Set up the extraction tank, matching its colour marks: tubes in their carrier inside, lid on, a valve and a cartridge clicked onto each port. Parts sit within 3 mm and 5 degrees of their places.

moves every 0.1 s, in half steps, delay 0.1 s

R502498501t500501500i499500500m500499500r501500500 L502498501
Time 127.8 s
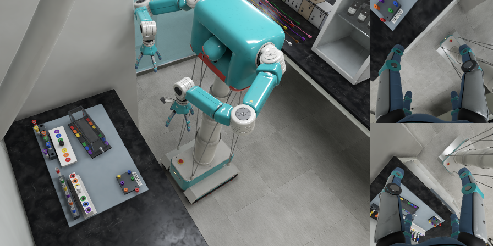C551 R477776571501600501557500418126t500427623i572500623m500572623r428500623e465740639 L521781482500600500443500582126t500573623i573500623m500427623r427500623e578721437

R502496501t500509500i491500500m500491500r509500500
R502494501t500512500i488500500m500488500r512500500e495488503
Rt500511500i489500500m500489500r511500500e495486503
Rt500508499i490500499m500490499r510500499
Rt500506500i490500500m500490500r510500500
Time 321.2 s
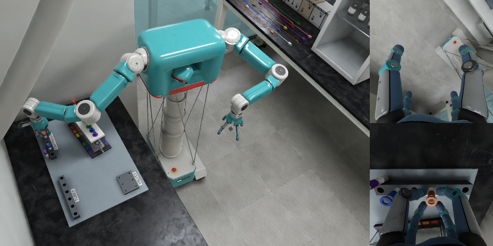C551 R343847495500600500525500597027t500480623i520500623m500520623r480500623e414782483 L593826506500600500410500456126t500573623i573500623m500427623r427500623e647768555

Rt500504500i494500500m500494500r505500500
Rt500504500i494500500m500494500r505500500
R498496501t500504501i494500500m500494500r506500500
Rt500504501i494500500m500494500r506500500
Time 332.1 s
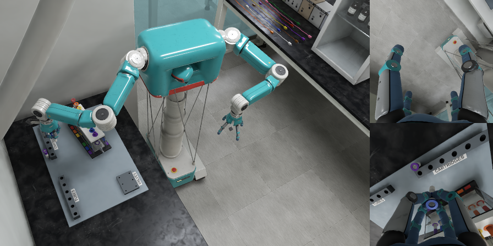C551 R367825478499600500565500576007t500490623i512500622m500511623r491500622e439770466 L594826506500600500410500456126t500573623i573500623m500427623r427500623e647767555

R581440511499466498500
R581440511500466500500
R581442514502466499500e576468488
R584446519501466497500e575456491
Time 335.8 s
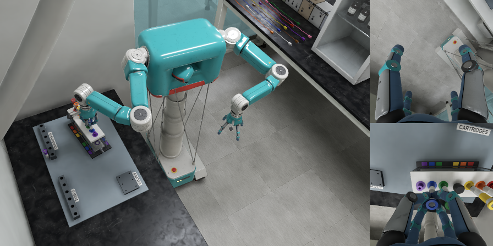C551 R410812491499600499509501600007t500490623i511500622m500511622r491500622e477763463 L594826506500600500410500456126t500573623i573500623m500427623r427500623e647767555

hold
hold
hold
Rt500521486i472500480m500470478r528500479
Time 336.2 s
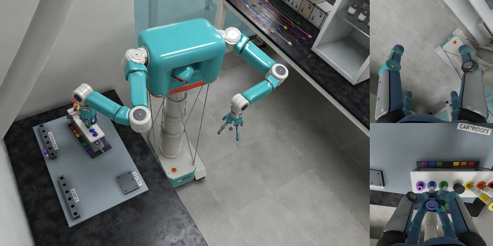C551 R410813491500600499509501600007t500490623i511500622m500511622r491500622e477763463 L594826506500600500410500456126t500573623i573500623m500427623r427500623e647767555

R500502500t500511494i485500492m500484491r515500491
R500498500t500499500i499500500m500499500r501500500
Rt500498500i501500500m500501500r499500500
Rt500497500i502500500m500502500r498500500
Rt500497499i503500499m500503499r497500499
Rt500491500i509500500m500509500r490500500
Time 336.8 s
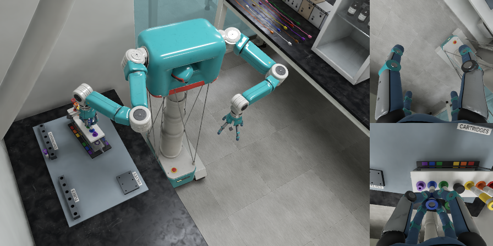C551 R410812491500600499509501600012t500487623i514500623m500513623r488500623e477763463 L594826506500600500410500456126t500573623i573500623m500427623r427500623e647767555

Rt500490500i512500500m500512500r488500500
Ri508500501m500509501r490500501
Rm500504501r495500501
R499494503m500501500
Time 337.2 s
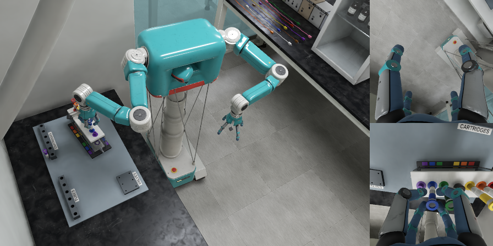C551 R410813491500600499509501600032t500478623i523500623m500523623r478500623e477763463 L594826506500600500410500456126t500573623i573500623m500427623r427500623e647767555

R499476503
R498454501
R488434496500502500500e485452491
R473430492502504499500e475428488
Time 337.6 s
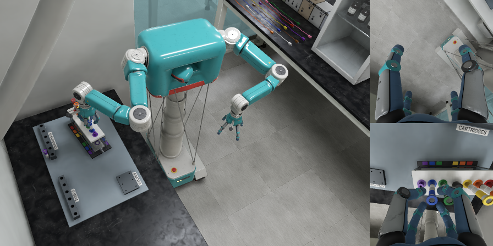C551 R410806490500600499509501600033t500477623i524500623m500523623r477500623e475757462 L594826506500600500410500456126t500573623i573500623m500427623r427500623e647767555

R446466480502506499500e455452489
R422512470500506500500e435490492
R413542466500506500500e430520496
R415552465501506502500
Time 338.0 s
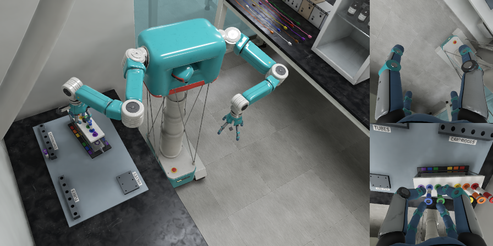C551 R400801486500600500513500599033t500477623i524500623m500523623r477500623e467751460 L594826506500600500410500456126t500573623i573500623m500427623r427500623e647767555

R419556465500506500500
R419558467498506501500
R419558467498506501500
R419556467e431546519
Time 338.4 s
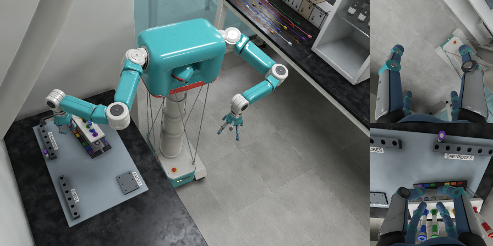C551 R382814479501600500517500599033t500477623i524500623m500523623r477500623e452758461 L594826506500600500410500456126t500573623i573500623m500427623r427500623e647767555

R420556466501504502500
R420558466501506502500
R421558468498506501500
R428558471498506501500
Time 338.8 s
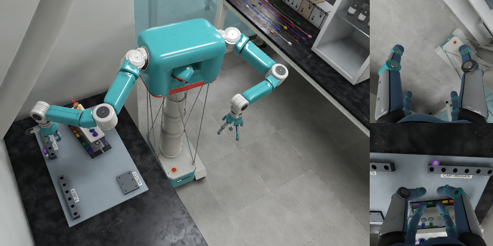C551 R362828470500600501522499598033t500477623i524500623m500523623r477500623e432768468 L594826506500600500410500456126t500573623i573500623m500427623r427500623e647767555

R448552479
R472542487498502501500
R489522495
hold
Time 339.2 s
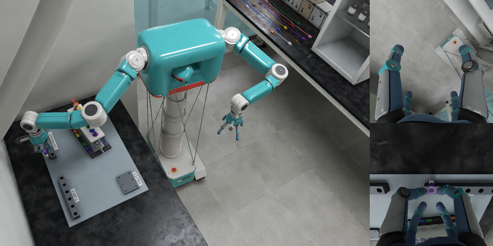C551 R353838466500600500524500597033t500477623i524500623m500523623r477500623e424772473 L593826506500600500410500456126t500573623i573500623m500427623r427500623e647767555

hold
R499510503
R499524503
R499530503e498528511
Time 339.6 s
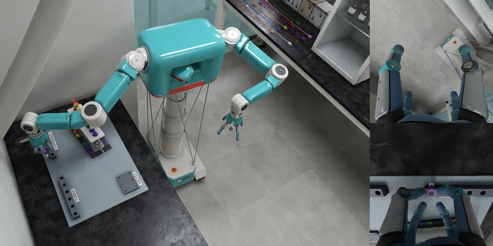C551 R352840466500600500524500597033t500477623i524500623m500523623r477500623e424773473 L594826506500600500410500456126t500573623i573500623m500427623r427500623e647767555

R501528502t500503500i496500500m500497500r505500500e502536513
R499528503t500504500i495500500m500496500e500536514
R499524503t500504500m500496500r506500500e499528513
R498514501t500504500i495500500m500496500r506500500
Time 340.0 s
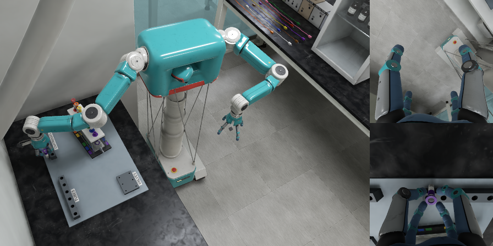C551 R353846467500600500524500597029t500479623i522500623m500522623r480500623e424779476 L593826506500600500410500456126t500573623i573500623m500427623r427500623e647767555

Rt500504500i495500500m500496500r506500500
Rt500504500i495500500m500496500r506500500
Rt500504500i495500500m500495500r506500499
Rt500504500i495500500m500495500r506500499
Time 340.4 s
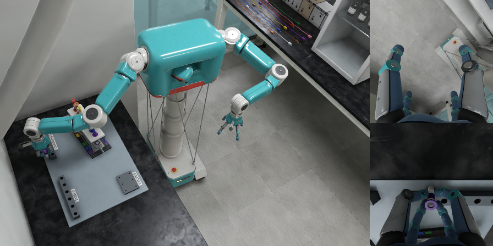C551 R352848467500600500524500597019t500484623i516500623m500517623r487500624e423781477 L594826506500600500410500456126t500573623i573500623m500427623r427500623e647767555

R501498502t500504500i495500500m500495500r506500500
Rt500504500i499500500m500495500r501500500
R500494500m500495500r500500499
R498476501t500501499i496500498m500498499r504500498
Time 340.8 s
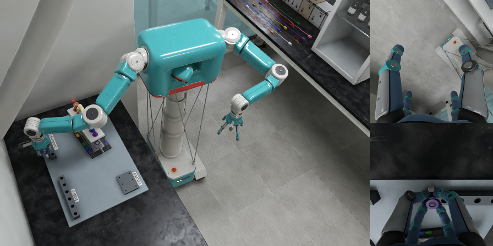C551 R353848467500600500524500597011t500488623i514500624m500513624r489500624e423781477 L594826506500600500410500456126t500573623i573500623m500427623r427500623e647767555

R501456502t500508495i485500492m500488493r515500492
R511434502t500516490i474500484m500477484r526500484
R525422505500498500500t500522485i467500475m500470476r533500474
R550422510500494500500
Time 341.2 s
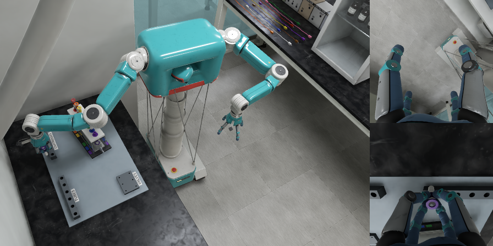C551 R354838467500600499524501597008t500489622i512500623m500511622r491500623e427775472 L593826506500600500410500456126t500573623i573500623m500427623r427500623e647767555

R571430513502494499500
R584436514502494499500m500472478
R589440518500494500500
R589442518500494500500
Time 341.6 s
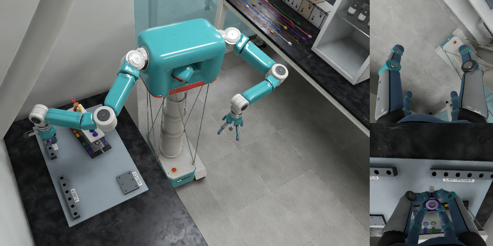C551 R367825469500600500520500598007t500489622i512500623m500510622r491500623e440771466 L594826506500600500410500456126t500573623i573500623m500427623r427500623e647767555

R589442518502494499500
R589444518501494497500
R589444518499494498500e583462491
R589446523500494500500e585448494
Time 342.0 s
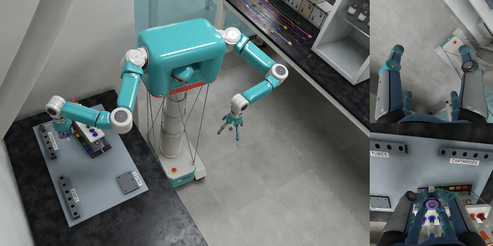C551 R387813473500600500516500599007t500489622i512500623m500510622r491500623e459766462 L594826506500600500410500456126t500573623i573500623m500427623r427500623e647767555

R591452529502494499500
R587466541502494499500
R580482548
R558506541499496498500
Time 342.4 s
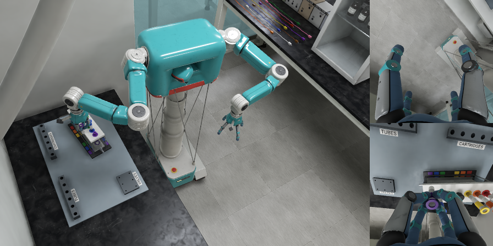C551 R408803480499600500511500599007t500489622i512500623m500510622r491500623e481757463 L594826506500600500410500456126t500573623i573500623m500427623r427500623e647767555

R532522527
R510518512502498499500
hold
hold
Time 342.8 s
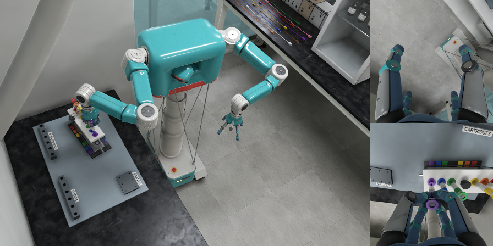C551 R415806485500600500509500600007t500489622i512500623m500510622r491500623e484759464 L593826506500600500410500456126t500573623i573500623m500427623r427500623e647767555

hold
R501506502498500501500
R502516503499500503500
R502518503
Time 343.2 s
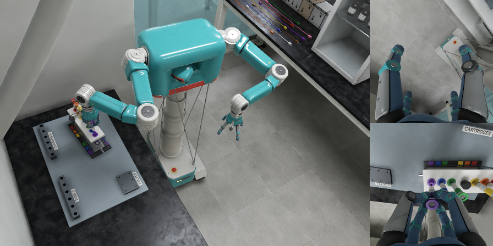C551 R415807485500600500509500600007t500489622i512500623m500510622r491500623e485760464 L593826506500600500410500456126t500573623i573500623m500427623r427500623e647767555

R501516502
R500512500
R500510500
hold
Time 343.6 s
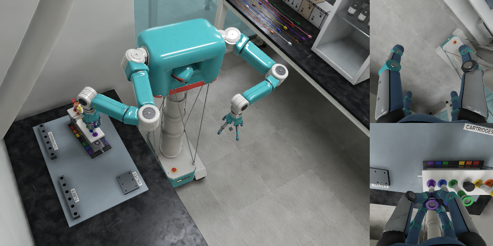C551 R415811485499600500509500600007t500489622i512500623m500510622r491500623e486763465 L594826506500600500410500456126t500573623i573500623m500427623r427500623e647767555

R499504503i468499476r531499476
hold
hold
hold
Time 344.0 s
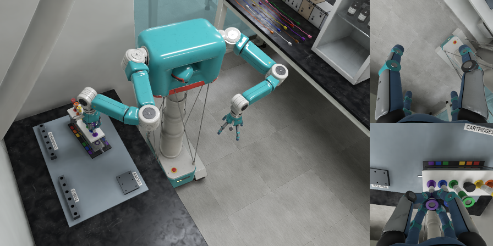C551 R415811485498600500509500600007t500490622i512500623m500510622r491500623e486763465 L594826506500600500410500456126t500573623i573500623m500427623r427500623e647767555

R500504500
R500508500
R500512500
R499514503
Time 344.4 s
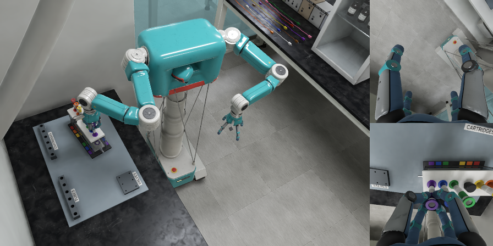C551 R416812485498600500509500600007t500490622i512500623m500510622r491500623e486763466 L594826506500600500410500456126t500573623i573500623m500427623r427500623e647767555

R499518503
R498520501
R498520501
R499522503m500471478r532500475
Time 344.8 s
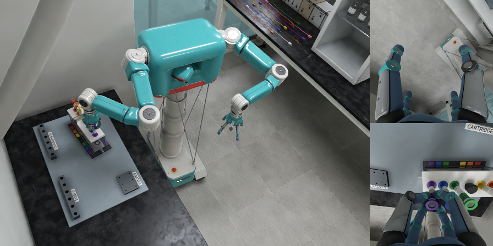C551 R415813485498600500509501600007t500490622i512500623m500510622r491500623e486764466 L594826506500600500410500456126t500573623i573500623m500427623r427500623e647767555

R500526500
R498532501
R497500499500500500500
R497500499502500499500
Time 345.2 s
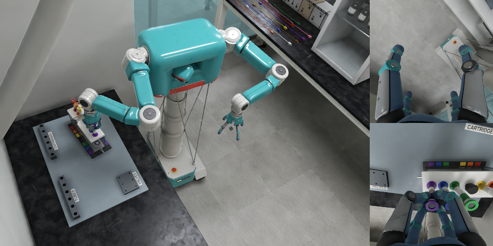C551 R416813485498600499509501600007t500490622i512500623m500510621r491500623e486765466 L594826506500600499410500456126t500573623i573500623m500427623r427500623e647767555

hold
hold
R498504501
hold
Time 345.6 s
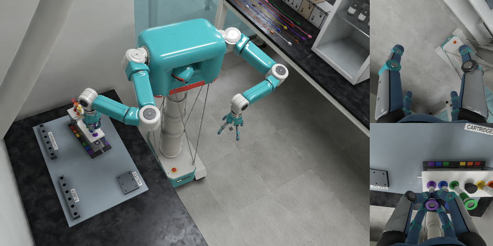C551 R415813485498600500509501600007t500490622i512500623m500510622r491500623e486764466 L594826506500600500410500456126t500573623i573500623m500427623r427500623e647767555

Rt500519488i471500479m500473481r530500478
R499502503t500509495i485500492m500487492r515500491
R498500501t500499500i500500501m500500501r500500501
R498498501t500498500i501500500m500502500r498500500
Rt500497500i503500500m500503500r497500500
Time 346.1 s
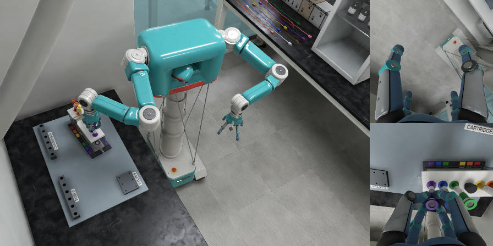C551 R415813485498600500509500600009t500489622i513500623m500511622r490500623e486764466 L594826506500600500410500456126t500573623i573500623m500427623r427500623e647767555

R498500501499500498500t500497499i503500499m500503499r497500499
Rt500490500i510500499m500510500r487500499
hold
Rt500493501i507500500m500508501r490500500
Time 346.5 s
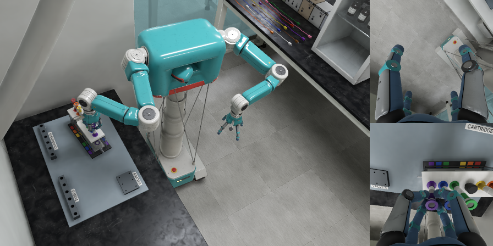C551 R415813485499600499509501600022t500482622i518500623m500517622r484500623e486764466 L594826506500600500410500456126t500573623i573500623m500427623r427500623e647767555

hold
hold
R501482502
R499460503t500498500i502500500m500503500r498500500
